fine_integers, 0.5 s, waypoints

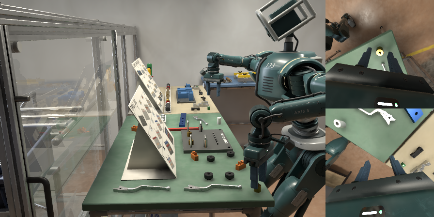R 300 -399 136, 0 -1 -100, 77 -64 1, 56. L 283 497 35, -1 0 -100, 64 77 0, 46. Base. Camera 546 1376 493, 3 -97 -24, -100 -2 -4
29986,-39912,13571,28402,13230,21,5565,28330,49668,3456,-10647,-29453,12,4601,0,0,0

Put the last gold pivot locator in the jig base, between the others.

29990,-39911,13571,28401,13230,19,5565,28416,49604,1626,-10670,-29457,-4,4601,-2,13,0
